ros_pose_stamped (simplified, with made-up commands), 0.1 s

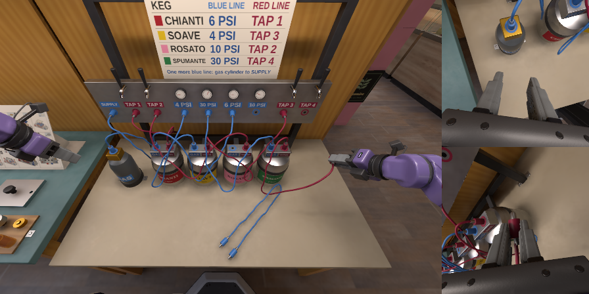R 491 -398 268, 67 26 -69, -30 -76 -58, 17. L 455 478 329, 31 -15 -94, -42 -91 1, 38. Base. Head 1 48. Camera 128 1 739, 67 1 -74, 1 -100 0
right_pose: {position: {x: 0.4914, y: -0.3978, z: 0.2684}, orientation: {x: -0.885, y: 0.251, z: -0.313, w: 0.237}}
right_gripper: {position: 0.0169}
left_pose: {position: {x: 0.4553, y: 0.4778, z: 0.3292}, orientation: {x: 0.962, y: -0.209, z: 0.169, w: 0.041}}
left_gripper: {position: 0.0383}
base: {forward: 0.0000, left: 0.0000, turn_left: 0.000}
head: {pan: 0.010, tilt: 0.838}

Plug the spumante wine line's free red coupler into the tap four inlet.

right_pose: {position: {x: 0.5441, y: -0.3774, z: 0.3087}, orientation: {x: -0.884, y: 0.186, z: -0.315, w: 0.292}}
right_gripper: {position: 0.0003}
left_pose: {position: {x: 0.4565, y: 0.4774, z: 0.3294}, orientation: {x: 0.962, y: -0.209, z: 0.169, w: 0.041}}
